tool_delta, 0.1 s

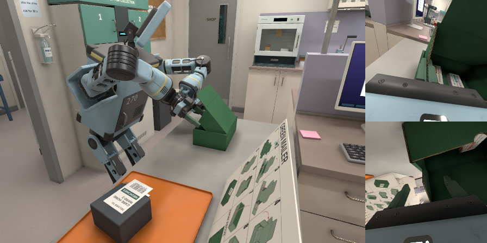R 82 377 887, 77 51 -37, 45 -4 89, 88. L 170 400 1077, 92 15 -36, -35 -5 -93, 2. Base. Camera 506, 0 40 92, 100 1 0

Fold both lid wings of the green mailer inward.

R500500497500500500500 L500500500500500500498 B500500500
